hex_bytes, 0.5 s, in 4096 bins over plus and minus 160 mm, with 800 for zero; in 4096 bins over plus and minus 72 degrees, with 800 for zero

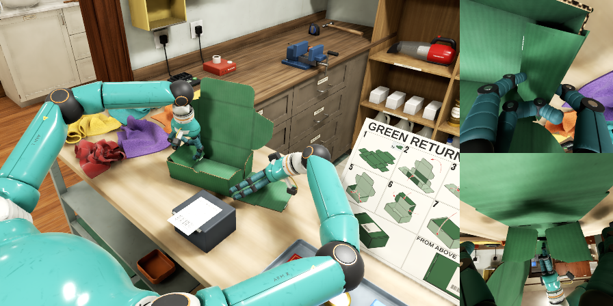R 52 658 870, -65 59 48, -59 1 -81, 126, tips 0 -100 127, 12 100 130, -12 100 130. L -143 641 983, -1 97 25, -95 -8 30, 12, tips 0 28 141, 12 -24 149, -12 22 97. Base. Camera 1555, -1 55 83, 100 2 0

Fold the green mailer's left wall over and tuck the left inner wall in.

8098077F68087FF8030008008008008008008008008008007F87F98017FF80480CFFF8008918168007BA7EB800800800800800800
